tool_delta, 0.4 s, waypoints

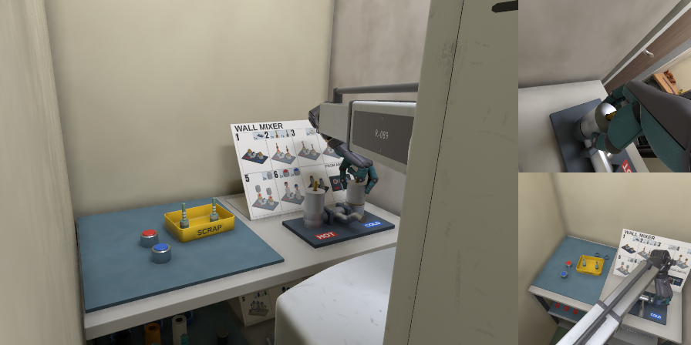R 293 329 1000, 0 100 1, 88 0 -47, 49, tips 15 15 122, 24 79 123, 7 80 123, -8 29 64, -17 31 56. Base. Camera 433, 1 28 96, 100 -2 0

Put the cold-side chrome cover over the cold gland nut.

R500501501500500501504t501498500i500503500m500501500r500500500l500500500
